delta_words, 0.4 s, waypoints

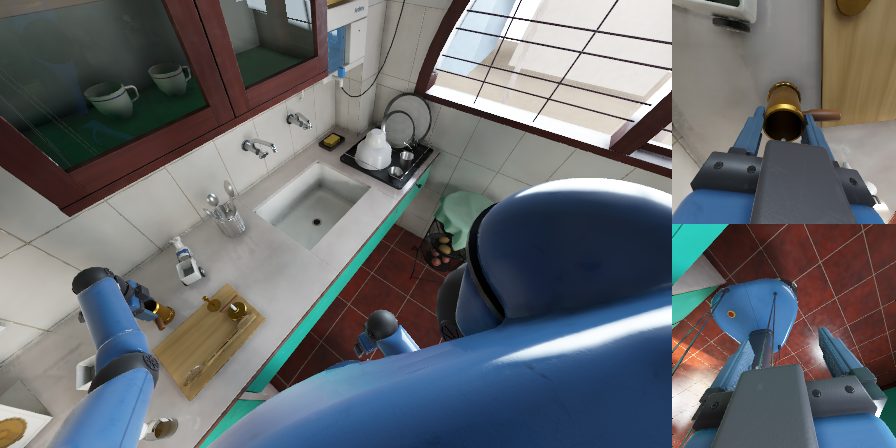R 114 851 155, 0 100 0, 88 0 48, 94. L -616 799 250, 1 100 1, 54 0 -84, 53. Base. Camera 1703, 0 80 60, 100 0 0

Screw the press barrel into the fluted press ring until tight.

R left 2 up 1 away 1 tipaway 0 L up 2 tipaway 0 open 15 B500500501
